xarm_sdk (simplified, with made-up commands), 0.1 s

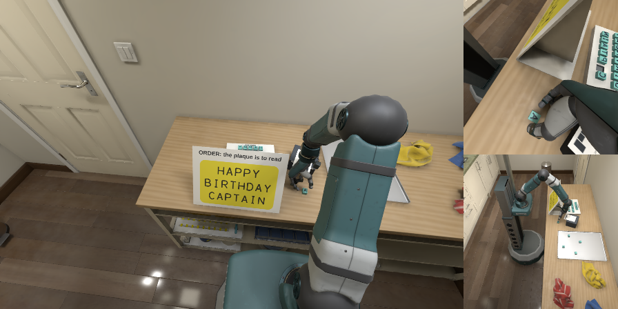R 453 -85 39, -35 -55 -76, 9 78 -61, 24, tips 15 23 124, 15 79 126, 7 44 69. Base. Camera 16 182 747, 63 7 -77, 12 -99 0
arm.set_servo_cartesian([452.5, -84.7, 38.5, -140.9, -13.1, 163.2])
arm.set_gripper_position(210)
arm.move_thumb(15.0, 22.6, 124.3)
arm.move_index(15.2, 78.7, 125.9)
arm.move_middle(6.6, 44.1, 68.8)
base.move(0.0, 0.0, 0.0)

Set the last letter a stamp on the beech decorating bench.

arm.set_servo_cartesian([452.4, -85.3, 51.3, -140.7, -10.2, 157.6])
arm.set_gripper_position(194)
arm.move_thumb(15.1, 22.3, 124.3)
arm.move_index(15.2, 72.7, 125.9)
arm.move_middle(6.6, 44.1, 73.6)
